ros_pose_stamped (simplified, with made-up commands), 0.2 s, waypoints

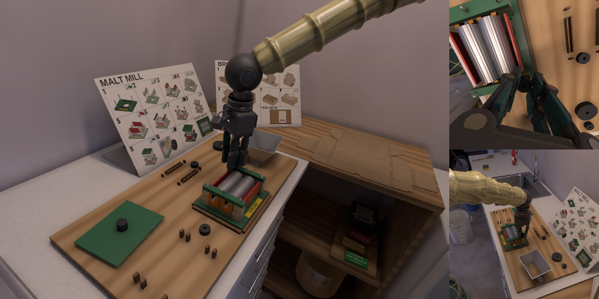R 751 -200 1016, 0 0 -100, 83 -56 0, 20. Base. Camera 519 311 1363, 40 -77 -50, -86 -50 9
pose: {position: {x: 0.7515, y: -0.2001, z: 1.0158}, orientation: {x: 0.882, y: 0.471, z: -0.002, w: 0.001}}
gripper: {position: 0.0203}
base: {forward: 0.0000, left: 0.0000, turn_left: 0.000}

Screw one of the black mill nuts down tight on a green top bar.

pose: {position: {x: 0.7515, y: -0.1981, z: 1.0175}, orientation: {x: 0.768, y: 0.641, z: -0.002, w: 0.001}}
gripper: {position: 0.0325}
base: {forward: 0.0001, left: 0.0000, turn_left: 0.000}
